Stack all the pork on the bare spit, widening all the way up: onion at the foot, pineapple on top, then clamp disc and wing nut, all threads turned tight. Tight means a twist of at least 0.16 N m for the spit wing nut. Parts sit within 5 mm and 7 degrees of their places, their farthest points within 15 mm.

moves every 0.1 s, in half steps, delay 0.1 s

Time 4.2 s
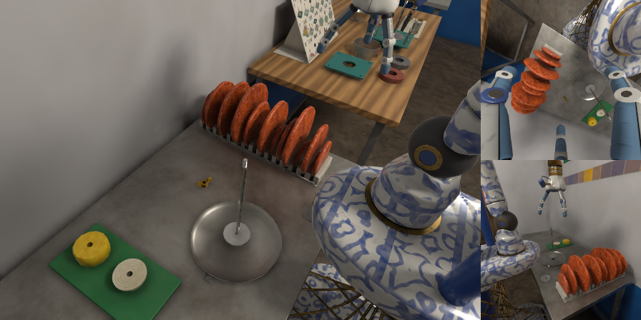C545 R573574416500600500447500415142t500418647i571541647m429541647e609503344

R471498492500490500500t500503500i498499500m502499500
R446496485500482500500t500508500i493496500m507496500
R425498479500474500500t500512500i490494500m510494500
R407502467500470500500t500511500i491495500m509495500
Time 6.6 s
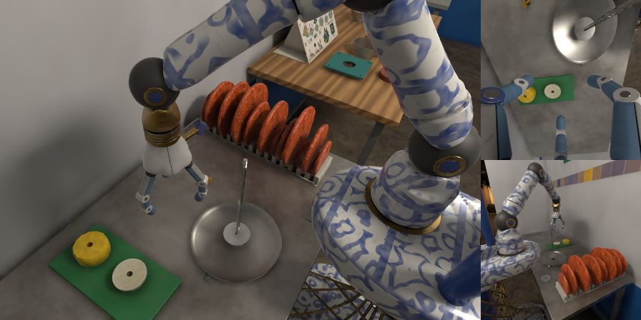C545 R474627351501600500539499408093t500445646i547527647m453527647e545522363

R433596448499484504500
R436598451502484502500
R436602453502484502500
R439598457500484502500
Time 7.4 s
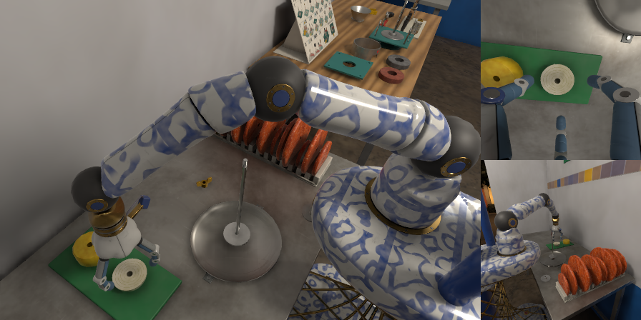C545 R450664332501600500557499418093t500445646i547527647m453527647e518561352

R492518498
hold
hold
hold
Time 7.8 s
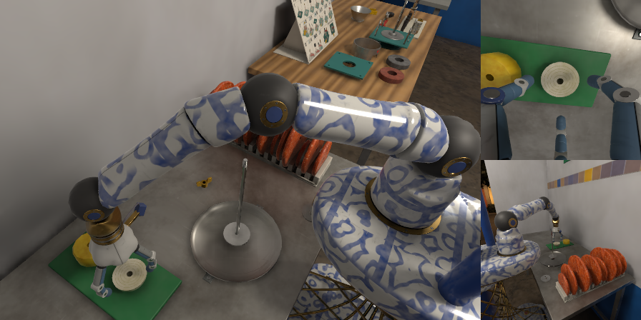C545 R448668331501600500558499419093t500445646i547527647m453527647e517567350

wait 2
R502506502
R501516504
R502528509
R502534509
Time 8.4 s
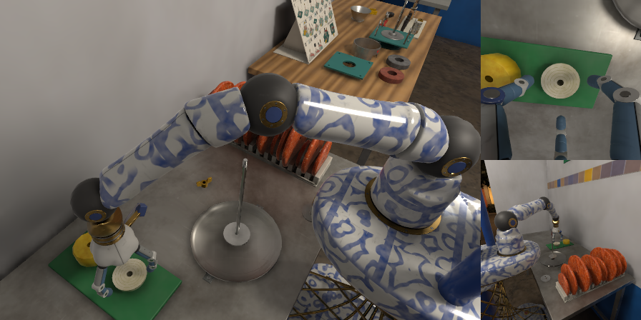C545 R448669332500600500558500419093t500445646i547527647m453527647e517568351

R503534507
R501532504
R500524502
R500516500
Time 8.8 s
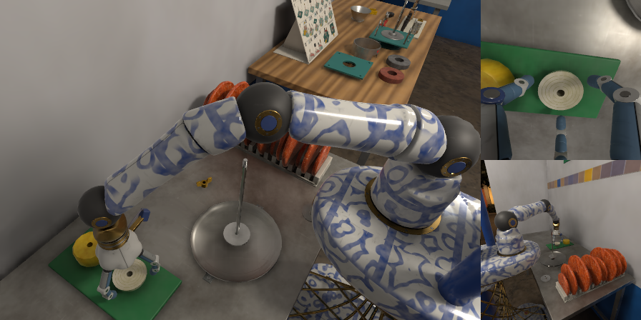C545 R449676333500600500558499419093t500445646i547527647m453527647e516573351

R500508500
hold
hold
Rt500504500i498499499m502499499
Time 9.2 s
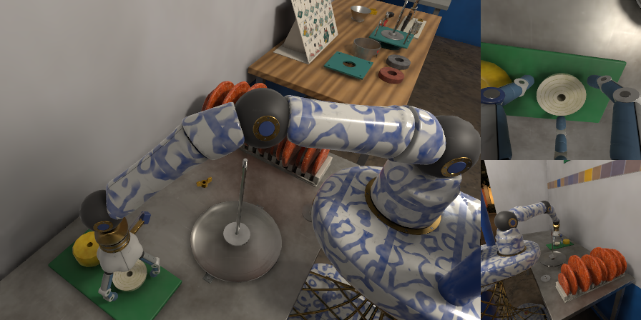C545 R449679333500600500558499419093t500445646i547527647m453527647e516574351

Rt500506500i496498499m504498499
Ri496498500m504498500
Rt500505500i496497500m504497500
Rt500505500i496497500m504497500
Rt500505500i496497500m504497500
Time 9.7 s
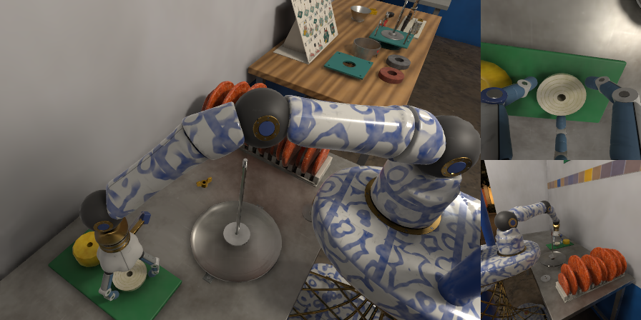C545 R448679333500600500558500419083t500451646i543525647m457525647e516574351

Rt500505500i496498500m504498500
Rt500505500i496498500m504498500
Rt500505500i496498500m504498500
Rt500499500i501500500m504498500
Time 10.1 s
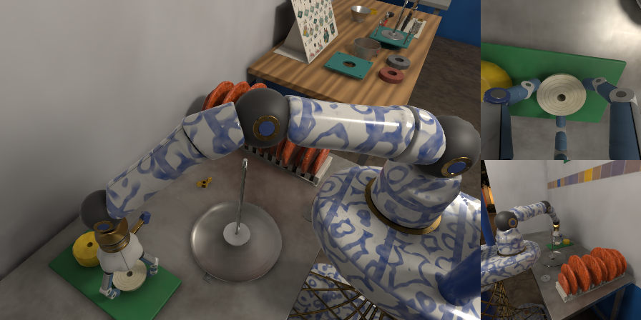C545 R448679333500600500558500419073t500457646i539523647m461522647e516574351

Rt500502500i497498500
Rt500507499i491494499m509495499
Rt500512498i484491497m513492497
Rt500512498m514492497
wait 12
R502496500
R502488500
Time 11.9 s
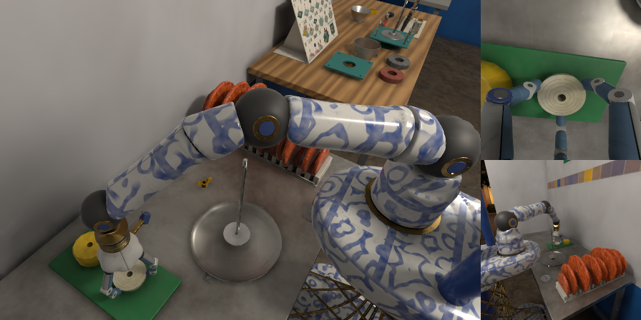C545 R448679333500600500558500419069t500458647i538522647m463521647e516574351

R500478500
R500466500
R500452500
R500436500500502500500
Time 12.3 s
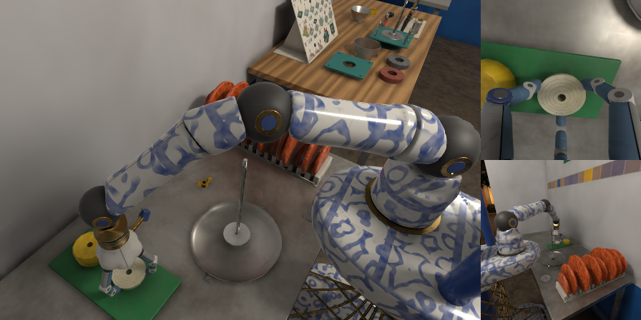C545 R449675333500600500558500419069t500458647i537522647m463521647e516571351

R504426501500508500500
R510418502500516500500
R516418501500528500500
R520418500500540498500
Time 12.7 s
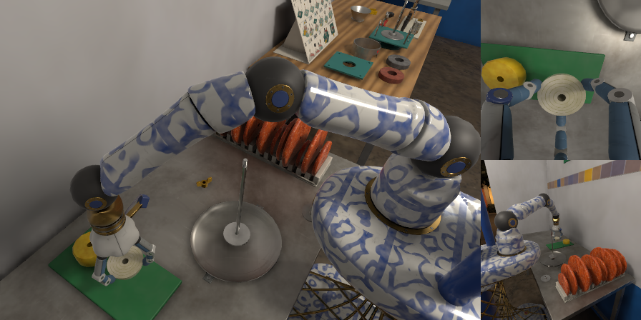C545 R450660333500600500553500416069t500459647i538522647m463521647e519560352

R524420501500548498500
R528422501500552498500
R532424504500554500500
R534426505500554500500m513491497
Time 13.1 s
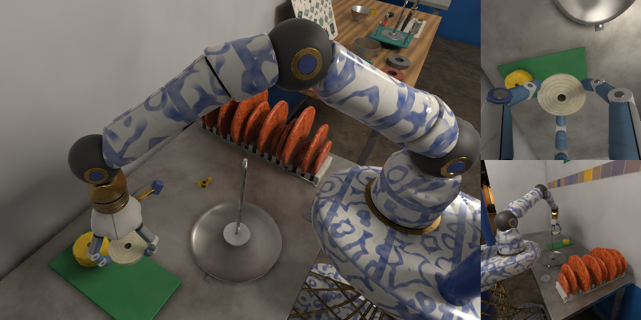C545 R454644333500600500523500403069t500458647i538522647m463521647e525546352

R536428505500554498500
R538428505500554498500
R541428508500552498500
R547426509500552498500
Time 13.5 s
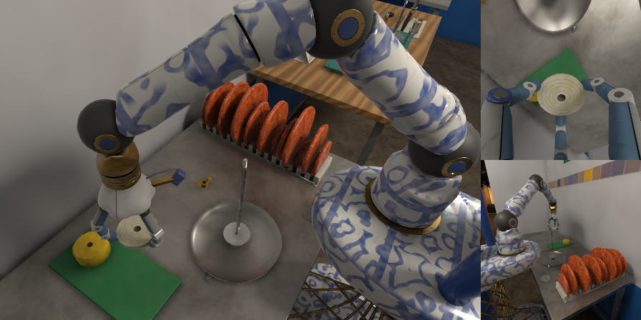C545 R462629334499600500484500401069t500458647i537522647m463521647e534533351

R551430512500554498500
R551432512500554500500
R548440514500552500500
R546444513500554498500
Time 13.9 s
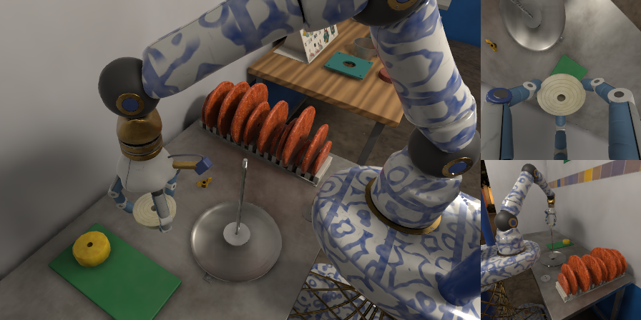C545 R472614337499600500448500415069t500458647i537522647m463521647e546521350

R544450513500554498500
R544454513500554498500
R544458513500554498500
R544460513500552500500i486491497m514493497
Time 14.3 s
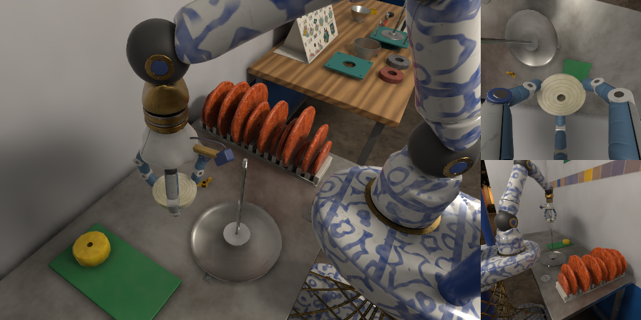C545 R482604339499600500419499441069t500458647i537522647m463520647e558513350

R544462513500552500500
R546464515500554500500
R544468515500554498500
R542472514500554498500
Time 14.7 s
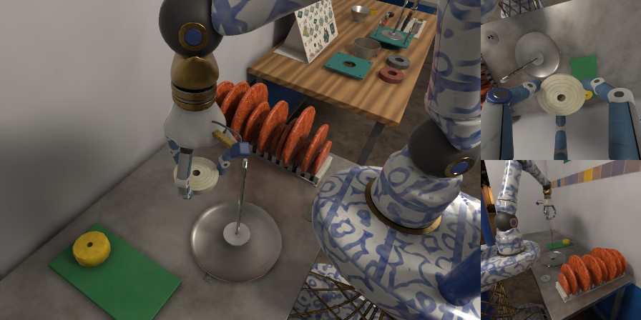C545 R491596342499600500403499476069t500458647i538521647m463521647e568508350

R542474514500554500500
R544476515500554500500
R542478514500552498500
R540482514500552498500
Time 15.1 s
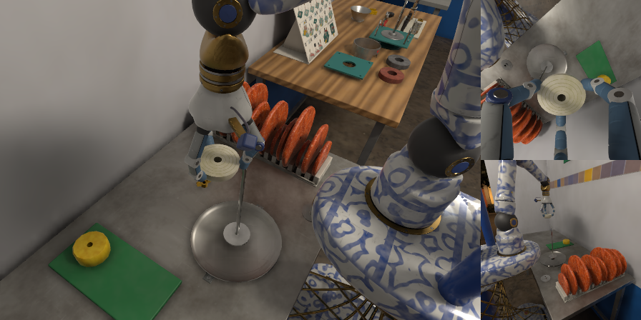C545 R500591345499600500401499515069t500458647i538521647m463521647e578505351

R538484514500552500500
R540486514500554500500
R540490514500554500500
R540494516500554500500
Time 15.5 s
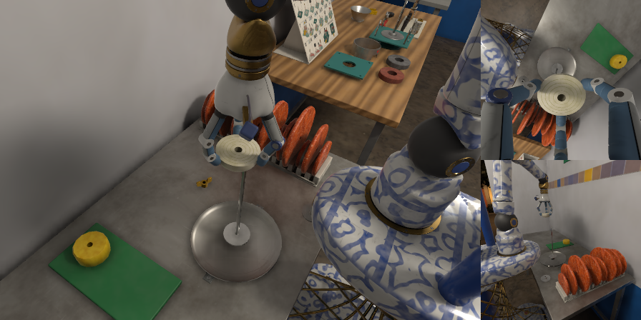C545 R509587348499600501414499551069t500458647i538521647m463521647e587503352

R540496516500554500500
R538500516500554498500
R534504513500554498500
R530506512500552500500
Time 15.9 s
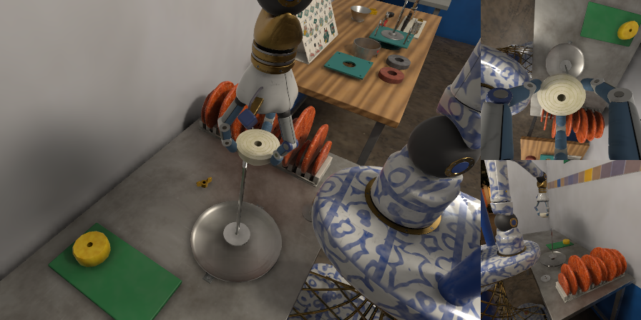C545 R517587351499600501441499581069t500458647i538521647m463521647e595502354

R526508511500552500500
R523512509500552500500
R519516508500554500500
R515518507500554500500
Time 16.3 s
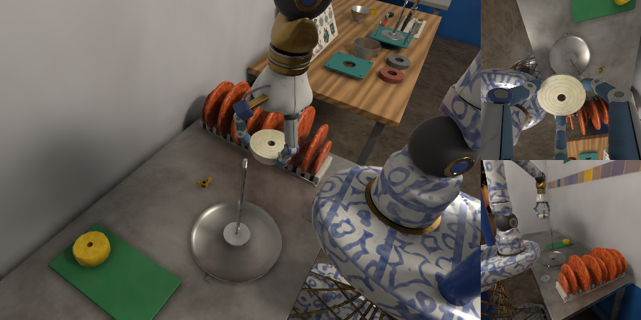C545 R523589353500600501476499597069t500458647i538521647m463521647e600502354

R513522507500552500500
R511524506500548500500
R509522504500540500500
R507520504500530500500
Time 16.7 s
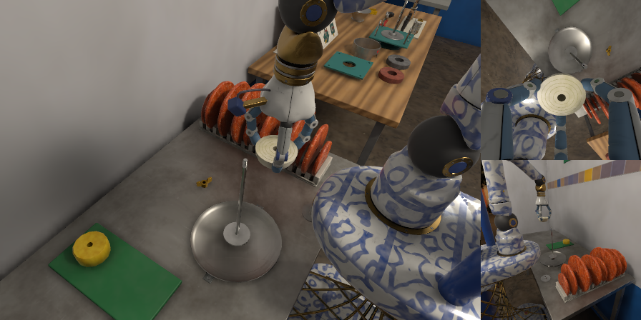C545 R525594354500600501513499599069t500458647i538521647m463521647e601502354

R502514502500518500500
R500508500500508500500
R500504500
R502500500
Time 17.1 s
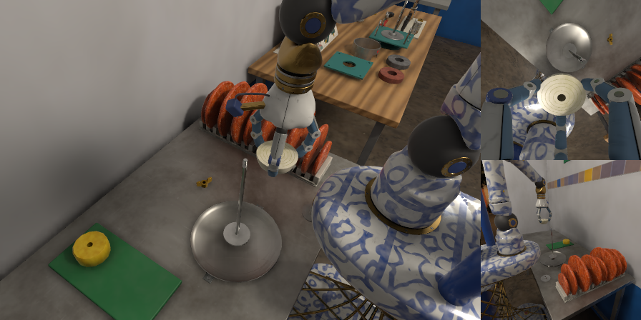C545 R526597355500600500528500596069t500458647i538521647m463521647e601502354

hold
hold
hold
R491500504t500518495i477487493m522486493
R481502513t500526492i467482487m531481487
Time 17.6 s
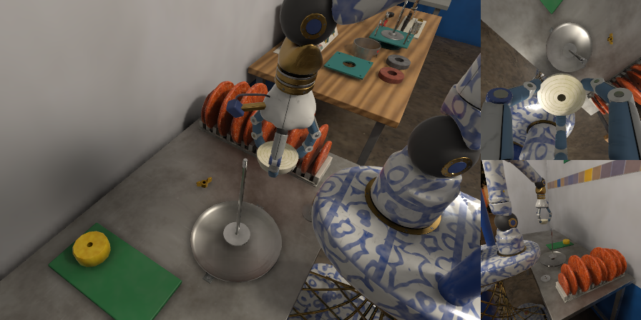C545 R526597355500600501528499596069t500458647i538521647m464521647e601502354

R465506522t500526491i467482486m532481486
R454508528i467481486
R449510529500500502500
R454512528
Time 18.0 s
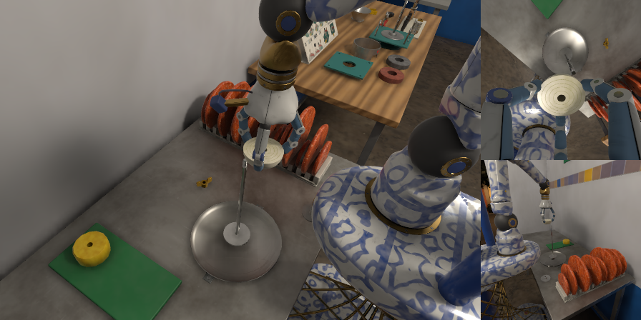C545 R519598359500600500528500596066t500460646i536521646m464520646e594502354

R468514520
R481516513
R493516505
R498516500
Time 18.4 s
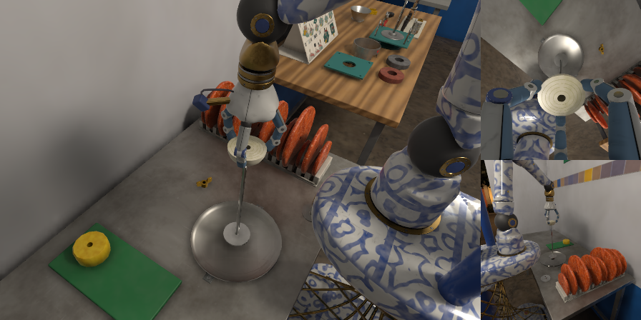C545 R513602363500600500528500596066t500460646i536521646m464520646e585503355

R500514498
R500514500
R500518500
R500524500
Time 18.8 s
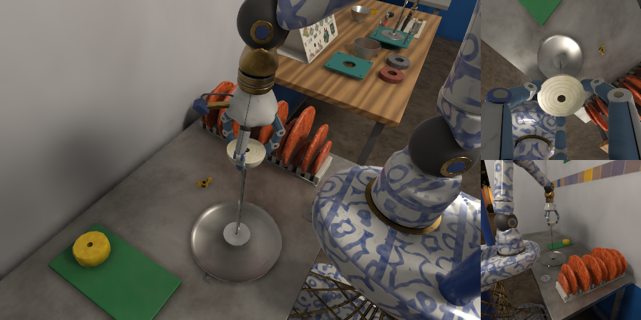C545 R512604363499600500528500596066t500460645i536521646m464520646e584503355

R500526500
R500526500
R500524500
R500520500
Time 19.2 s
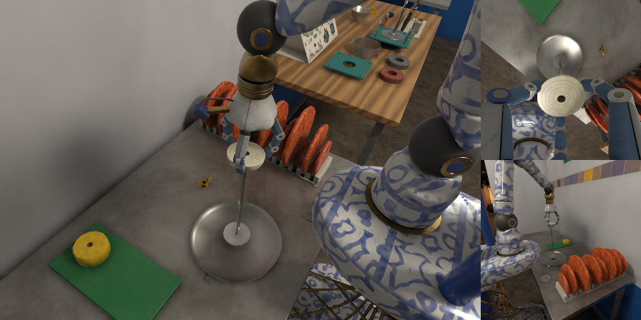C545 R513606363499600501528500596066t500461645i536521646m464520646e583504355

R500516500
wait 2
Rt500513497i483490496m517491496
R500508500t500501500i499500500m500500501
R500502500t500499500i501500500
R500496500t500499500i501500500m499500500
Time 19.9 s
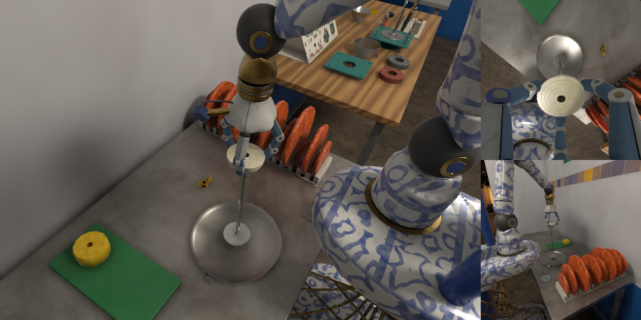C545 R512607363499600501528500596068t500460645i537522646m463520646e583504355

R500484500t500499500i501500500m499500500
R500474500t500499500i501501500m499501499
R500472502
R500480502t500499500i501500500
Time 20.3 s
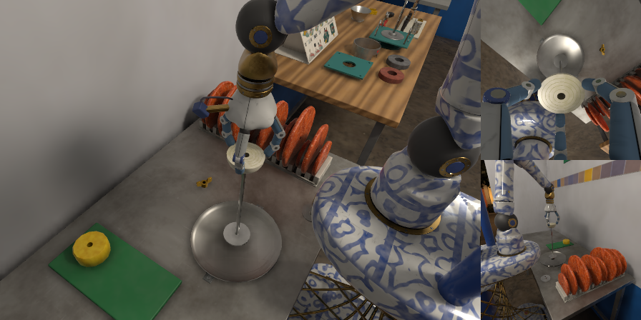C545 R512604363499600500528500596073t500457646i539523646m460521646e584504355

R500490502t500498500m500501500
Rt500498501m500501501
hold
hold
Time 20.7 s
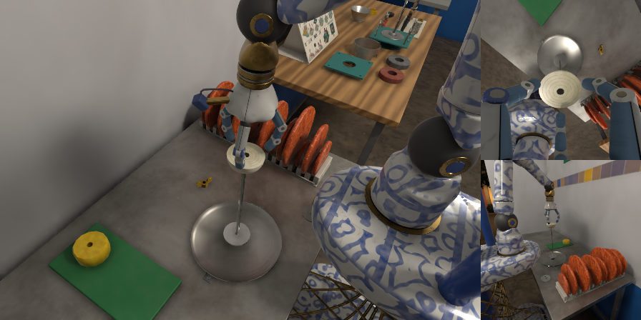C545 R512601363499600500528500596075t500455647i539523646m460523647e585503355

Rt500505500i496497500m505497500
Rt500511500i491494500m510494500
Rt500512500i490494500m510494500
Rt500512500i490494500m510494500
Rt500504499i495498499m505497499
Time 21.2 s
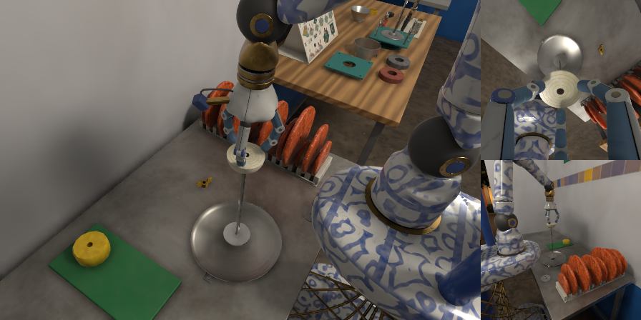C545 R512601363499600500528500596055t500465647i531518646m469518647e585503355

Rt500515495i482490494m519489493
Rt500502500i498499500m503499500
Rt500506499i493496498m507496498
Rt500495502i505503503m494504503
